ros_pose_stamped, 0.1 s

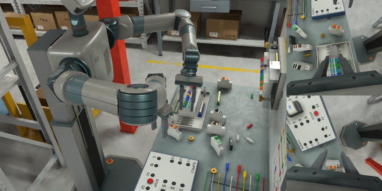R 404 -145 113, -1 0 -100, -82 58 1, 58. L 497 75 68, -3 -40 -91, -100 10 -1, 44. Base. Camera 624 -988 977, -25 76 -61, 97 24 -9
right_pose: {position: {x: 0.4041, y: -0.1454, z: 0.1128}, orientation: {x: 0.459, y: -0.888, z: -0.003, w: 0.003}}
right_gripper: {position: 0.0580}
left_pose: {position: {x: 0.4965, y: 0.0751, z: 0.0683}, orientation: {x: 0.657, y: -0.725, z: 0.142, w: 0.151}}
left_gripper: {position: 0.0440}
base: {forward: 0.0000, left: 0.0000, turn_left: 0.000}

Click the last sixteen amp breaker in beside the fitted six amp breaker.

right_pose: {position: {x: 0.4128, y: -0.1301, z: 0.1121}, orientation: {x: 0.467, y: -0.884, z: -0.003, w: 0.004}}
left_pose: {position: {x: 0.4966, y: 0.0745, z: 0.0684}, orientation: {x: 0.657, y: -0.725, z: 0.142, w: 0.152}}
left_gripper: {position: 0.0580}
base: {forward: -0.0001, left: 0.0002, turn_left: 0.001}
